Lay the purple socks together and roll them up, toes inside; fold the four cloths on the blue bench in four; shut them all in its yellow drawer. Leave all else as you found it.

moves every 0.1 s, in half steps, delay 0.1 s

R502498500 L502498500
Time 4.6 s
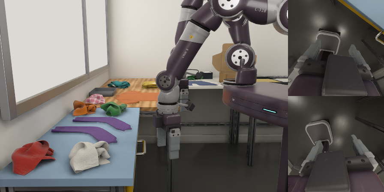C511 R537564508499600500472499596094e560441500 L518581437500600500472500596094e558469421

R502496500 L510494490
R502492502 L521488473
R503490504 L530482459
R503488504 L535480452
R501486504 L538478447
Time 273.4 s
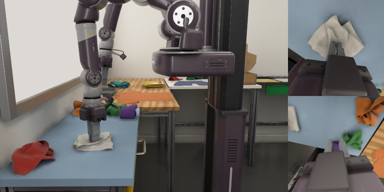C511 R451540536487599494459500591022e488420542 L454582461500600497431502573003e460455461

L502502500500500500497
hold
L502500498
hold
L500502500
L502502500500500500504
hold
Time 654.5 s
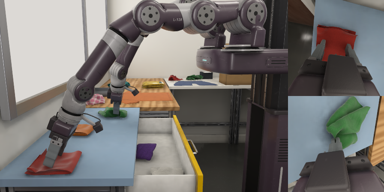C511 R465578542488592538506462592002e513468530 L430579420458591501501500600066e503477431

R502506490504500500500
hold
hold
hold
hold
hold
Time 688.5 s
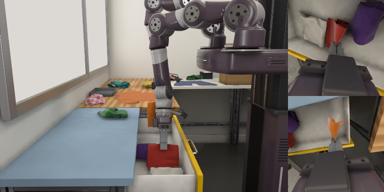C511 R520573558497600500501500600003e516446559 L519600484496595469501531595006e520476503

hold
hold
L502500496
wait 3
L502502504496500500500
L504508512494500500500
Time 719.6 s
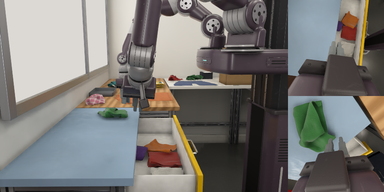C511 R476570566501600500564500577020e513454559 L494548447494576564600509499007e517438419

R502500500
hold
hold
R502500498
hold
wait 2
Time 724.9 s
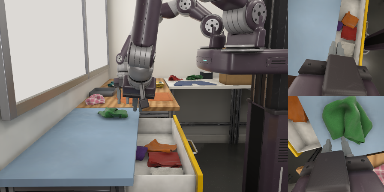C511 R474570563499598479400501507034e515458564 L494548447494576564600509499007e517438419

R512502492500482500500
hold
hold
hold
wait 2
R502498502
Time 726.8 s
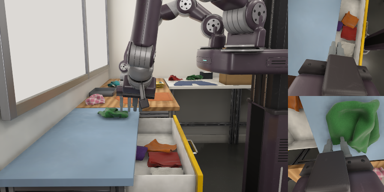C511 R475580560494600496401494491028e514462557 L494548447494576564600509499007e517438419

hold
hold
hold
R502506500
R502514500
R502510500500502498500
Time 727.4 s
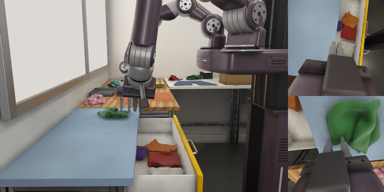C511 R475581560494600496401494491028e514463557 L494548447494576564600509499007e517438419

hold
R500498502500500500500
hold
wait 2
R502502500
hold
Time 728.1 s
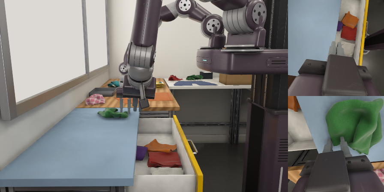C511 R475582560495600496401494492028e513464557 L494548447494576564600509499007e517438419

R502502500
hold
hold
hold
R502502500
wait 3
R502504500500500500497
R500504500
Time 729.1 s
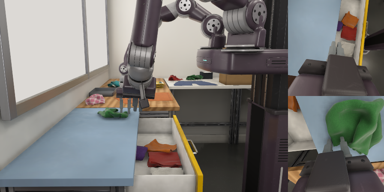C511 R475582560494600496401494492027e513465557 L494548447494576564600509499007e517438419

R498502500500500500497
R496502500
R496504500500500498497
R498504500
R500502500500500500497
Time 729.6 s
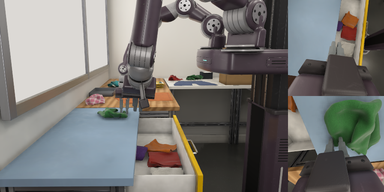C511 R473582560494600496401494492019e513465557 L494548447494576564600509499007e517438419

R498504500
R500504500500500498497
hold
R504504500498500500497
hold
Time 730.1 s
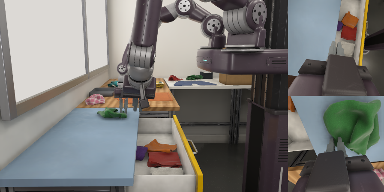C511 R472582560494600496401494491011e512466557 L494548447494576564600509499007e517438419

R504504500500500498497
hold
hold
hold
R504504500500500500497
hold
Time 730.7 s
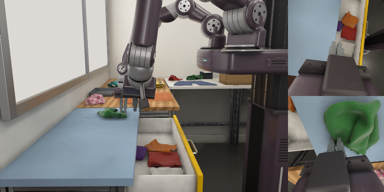C511 R472582560494600496401494491009e512466557 L494548447494576564600509499007e517438419

R504502500500500500497
R502502500500500500504
R502504500500500498504
hold
hold
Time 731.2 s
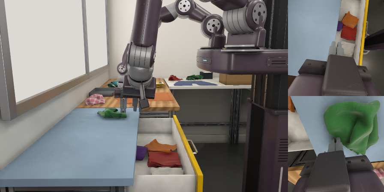C511 R472582560494600496401494491004e512466557 L494548447494576564600509499007e517438419

hold
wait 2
R502488500
R502476498500500498500
R500462496500500496500
R502452496500500494500
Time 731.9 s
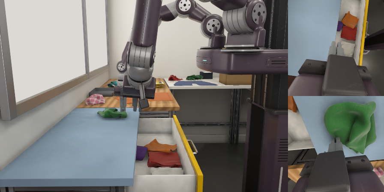C511 R472577560496600496400495491004e513462556 L494548447494576564600509499007e517438419

R500448496500500494500
R500452496500500494500
R500462498
R500474500498500496500
R502486500
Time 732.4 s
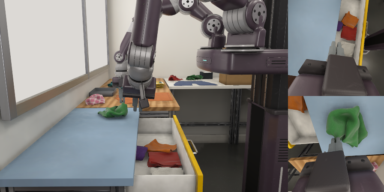C511 R472566559500600496400499491004e514454555 L494548447494576564600509499007e517438419

R502494500
hold
hold
R500476496502500502500 L500490504502502500520
R500452490502500504500 L496480508
R500434486500500504500 L492472512504500502500
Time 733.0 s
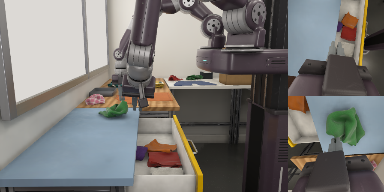C511 R471563558499600497400499491004e515452555 L494547448495576565600509498023e517438419

R502422484500500504500 L492468516506500502500
R500416482500500504500 L490466516506500502500
R500414480500500504500 L488464514506500502500
R502418474500500506500 L488464516506502500500
R503420468500500508500 L488464516508502502500
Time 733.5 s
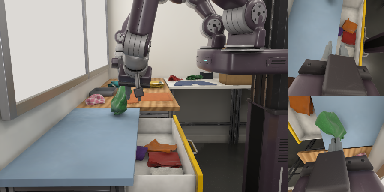C511 R471539552493600497401492491004e524432550 L490537452494572569599510498027e519432423

R507422462498498508500 L490464516508500502500
R511424456498498508500 L490464514506500502500
R511426454498500510500 L490464516506502502500
R511426454498500510500 L490466516506502502500
R511428452498500508500 L490466516506500502500
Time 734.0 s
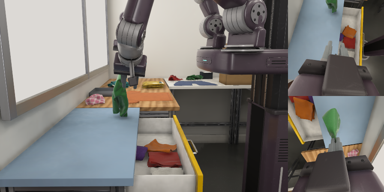C511 R473521541484599497402484491004e534421545 L487529456494568573599512497027e521428425

R511432448496500508500 L488464516508500502500
R511440442496500510500 L488464516
R513444436498500508500 L490464516506500500500
R513448432498498508500 L490464514508500502500
R513452432498498508500 L490466514508502502500
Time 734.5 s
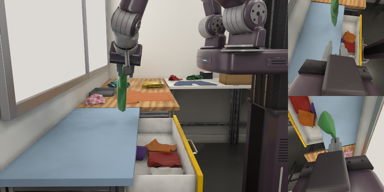C511 R476503524475597495404474491004e548410538 L483518460493563577599513498027e523424428

R511462446498500506500 L492474512
R507472462498500504500 L494480510504500502500
R504486482
hold
R502498500498500500500 L502498502
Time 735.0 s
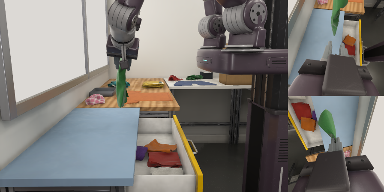C511 R478497515472596495405471491004e552408536 L482514462493561579599514498027e523423429

hold
hold
hold
hold
hold
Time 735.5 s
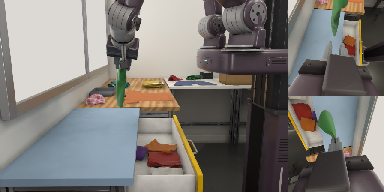C511 R478497515472596494405471491004e552408536 L482514462493561579599514498027e523423429

hold
hold
hold
hold
hold
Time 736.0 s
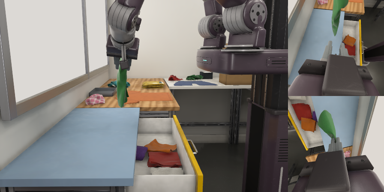C511 R478497515472596494405471491004e552408536 L482514462493561579599514498027e523423429

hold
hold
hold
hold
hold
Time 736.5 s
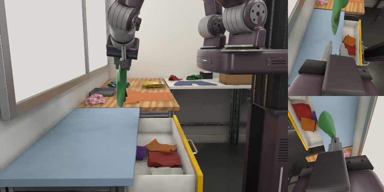C511 R478497515472596494405471491004e552408536 L482514462493561579599514498027e523423429

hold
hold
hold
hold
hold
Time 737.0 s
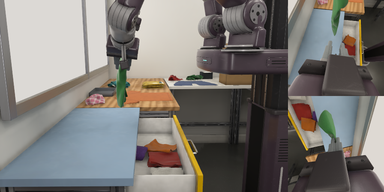C511 R478497515472596494405471491004e552408536 L482514462493561579599514498027e523423429

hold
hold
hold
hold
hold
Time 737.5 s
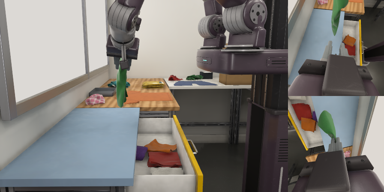C511 R478497515472596494405471491004e552408536 L482514462493561579599514498027e523423429

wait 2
L498496516498500498508
L495496534494500498500
L493494548492498498500
L491494556492498498500
L489492558492498498500
